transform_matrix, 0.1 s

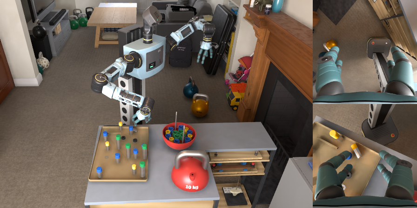R 269 -345 109, -46 21 -87, 41 91 0, 65, tips 19 -41 131, 19 40 131, -19 40 131, -19 -40 131. L 367 272 356, 0 0 -100, 0 -100 0, 112, tips 19 66 131, 19 -66 131, -19 -66 131, -19 66 131. Base. Camera 1168 -1378 1158, -50 66 -56, 79 61 2
right matrix: -0.791 0.406 -0.457 0.269 0.350 0.914 0.207 -0.345 0.502 0.004 -0.865 0.109; gripper: 0.065; thumb: 0.019 -0.041 0.131; index: 0.019 0.040 0.131; middle: -0.019 0.040 0.131; ring: -0.019 -0.040 0.131
left matrix: 1.000 0.000 -0.003 0.367 0.000 -1.000 -0.001 0.272 -0.003 0.001 -1.000 0.356; gripper: 0.112; thumb: 0.019 0.066 0.131; index: 0.019 -0.066 0.131; middle: -0.019 -0.066 0.131; ring: -0.019 0.066 0.131
base: 0.000 0.000 0.000

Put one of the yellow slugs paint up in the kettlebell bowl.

right matrix: -0.619 0.691 -0.373 0.254 0.590 0.723 0.360 -0.345 0.519 0.003 -0.855 0.115; gripper: 0.070; thumb: 0.019 -0.043 0.131; index: 0.019 0.043 0.131; middle: -0.019 0.043 0.131; ring: -0.019 -0.043 0.131
left matrix: 1.000 0.000 -0.001 0.366 0.000 -1.000 -0.001 0.272 -0.001 0.001 -1.000 0.357
base: 0.000 0.000 0.001
